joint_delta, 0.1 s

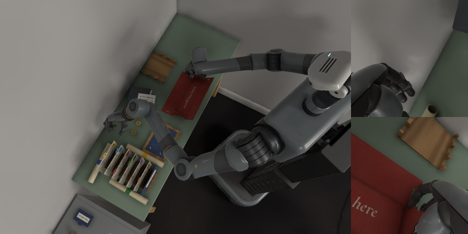R joints 43 9 -55 67 31 -84 41, 541 9 835, -47 -21 -86, 85 17 -51, 29, tips 16 16 109, 27 78 112, 6 45 63, -14 43 57. L joints 19 44 -25 76 -1 -76 36, 572 530 905, -31 54 -78, -90 -44 5, 39, tips 17 -19 124, 26 -75 125, 6 -75 124, -13 -40 67. Torso joints 756. Base. Camera 100 537 2267, 23 -19 -95, -66 -76 -1

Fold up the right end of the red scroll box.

R576438510347572473447485t502511498i499489497m500500500r500500500 L501500500499501500499499t500501500i500500500m500500500r500500500 B500500500
